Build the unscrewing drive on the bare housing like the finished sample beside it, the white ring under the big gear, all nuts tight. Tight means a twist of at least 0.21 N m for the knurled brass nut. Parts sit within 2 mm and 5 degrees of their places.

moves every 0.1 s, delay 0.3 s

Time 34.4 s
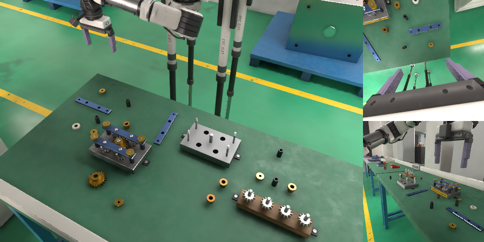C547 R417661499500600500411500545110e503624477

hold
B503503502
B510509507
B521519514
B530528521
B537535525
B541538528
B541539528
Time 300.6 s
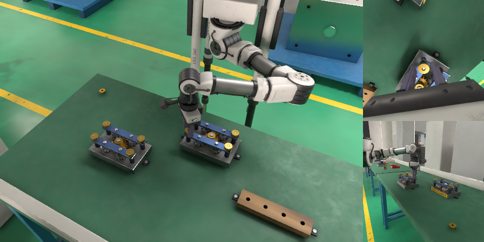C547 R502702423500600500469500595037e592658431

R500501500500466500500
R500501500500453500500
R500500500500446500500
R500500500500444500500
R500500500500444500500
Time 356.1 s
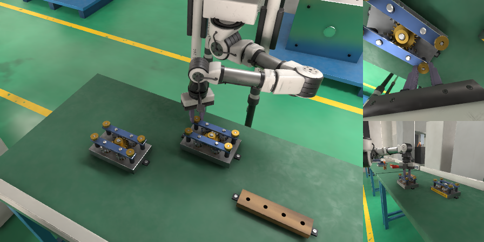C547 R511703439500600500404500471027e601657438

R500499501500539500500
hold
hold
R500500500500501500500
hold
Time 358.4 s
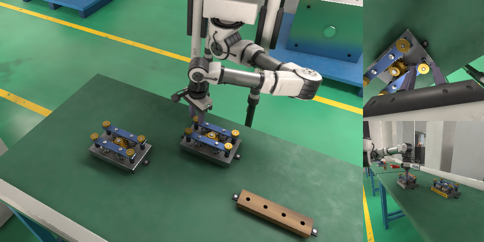C547 R511703438500600500440500580037e600659437

R500452500e498465506
R500458500
R500470500
R500480501
R500490500
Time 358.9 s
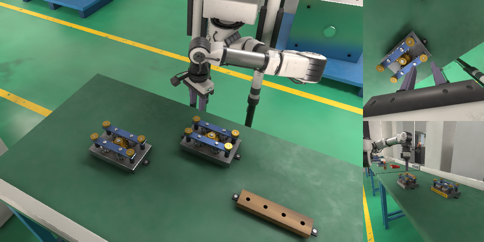C547 R511683438500600500440500580037e600643439

hold
hold
hold
hold
hold
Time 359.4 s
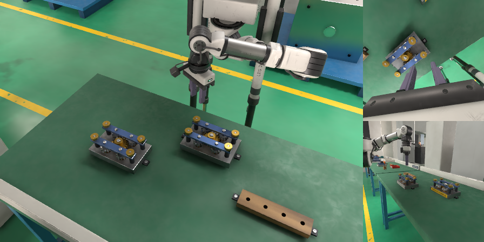C547 R511675438500600500440500580037e599639440

hold
hold
hold
hold
hold
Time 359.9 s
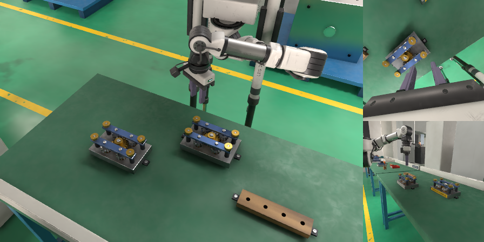C547 R511676438500600500440500580037e599639440

hold
hold
hold
hold
hold
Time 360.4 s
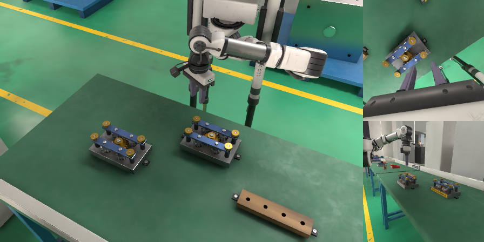C547 R511676438500600500440500580037e599639440

done
